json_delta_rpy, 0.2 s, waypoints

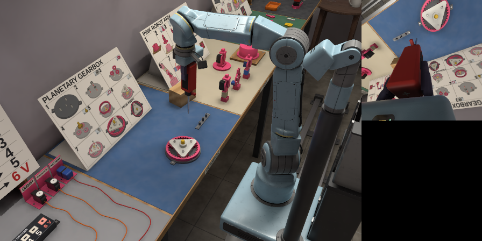R 431 26 275, 1 0 -100, 18 98 1, 41. Base. Camera -79 922 900, 40 -67 -62, -87 -50 -1

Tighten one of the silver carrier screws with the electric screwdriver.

{"arm": {"position": {"x": -31.5, "y": 43.5, "z": -13.0}, "rotation": {"roll": -0.2, "pitch": 0.4, "yaw": 0.4}, "grip": 0.44}, "base": {"forward": 0.0, "left": -0.2, "turn_left": 0.0}}
